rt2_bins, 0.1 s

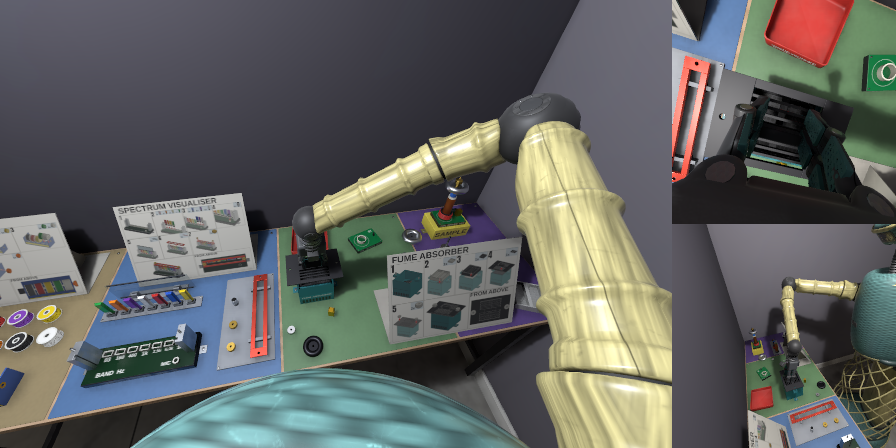R 634 137 158, 23 7 -97, 28 -96 0, 49. Base. Head 6 46. Camera 131 8 850, 69 7 -72, 10 -99 0

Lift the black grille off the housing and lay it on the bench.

0 130 124 131 128 128 129 166 128 128 128 128 128
